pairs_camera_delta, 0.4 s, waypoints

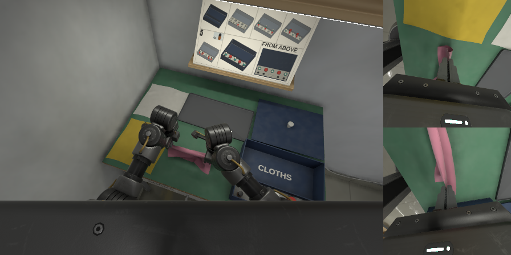R 85 132 763, 0 51 86, 34 -81 48, 2. L -95 72 798, 0 50 86, 34 -81 47, 2. Base. Head 0 60. Camera 818, 0 -50 -87

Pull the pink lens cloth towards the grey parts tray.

R: position x=+27 y=-45 z=+73 rotation rx=+0.1 ry=+0.1 rz=-0.1 grip=-2 | L: position x=+27 y=-45 z=+72 rotation rx=+0.1 ry=-0.1 rz=+0.0 grip=+3 | base forward=+0 left=+0 turn_left=+0.0 | head pan=+0.1 tilt=+0.0
